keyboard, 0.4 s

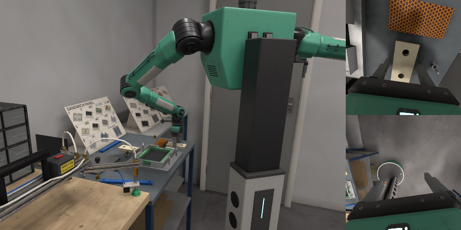R 704 89 1419, 0 100 -1, 100 0 -7, 110. L 34 528 1423, 0 100 -1, 28 1 96, 72. Base. Camera 550, 1 24 97, 100 -2 0

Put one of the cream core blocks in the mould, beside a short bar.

L> w1 x28
